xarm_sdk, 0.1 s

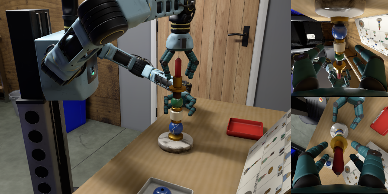R 440 -177 268, 0 0 -100, 99 14 0, 54, tips 19 -35 131, 19 36 132, -19 36 132, -19 -36 132. L 453 -110 116, -21 -98 0, 98 -21 0, 74, tips 19 44 131, 19 -45 131, -19 -45 131, -19 46 131. Base. Camera 339 -1013 495, -1 94 -35, 100 1 -1
right.set_servo_cartesian([439.8, -176.5, 267.7, -179.8, 0.1, 97.9])
right.set_gripper_position(412)
right.move_thumb(18.6, -34.8, 131.4)
right.move_index(18.6, 35.6, 131.7)
right.move_middle(-18.6, 35.5, 131.7)
right.move_ring(-18.6, -36.0, 131.7)
left.set_servo_cartesian([453.1, -110.3, 115.8, 24.1, 89.8, -78.2])
left.set_gripper_position(560)
left.move_thumb(18.6, 44.3, 131.2)
left.move_index(18.6, -45.5, 131.2)
left.move_middle(-18.6, -45.5, 131.2)
left.move_ring(-18.6, 45.6, 131.2)
base.move(0.0, 0.0, 0.0)

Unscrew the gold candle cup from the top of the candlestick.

right.set_servo_cartesian([439.4, -178.1, 263.2, -179.7, 0.1, 97.9])
right.set_gripper_position(264)
right.move_thumb(18.6, -22.8, 130.4)
right.move_index(18.6, 23.6, 130.7)
right.move_middle(-18.6, 23.5, 130.7)
right.move_ring(-18.6, -24.0, 130.7)
left.set_servo_cartesian([445.8, -139.7, 115.1, 25.0, 89.8, -77.2])
left.set_gripper_position(498)
left.move_thumb(18.6, 43.3, 131.2)
left.move_index(18.6, -40.5, 131.2)
left.move_middle(-18.6, -40.5, 131.2)
left.move_ring(-18.6, 40.6, 131.2)
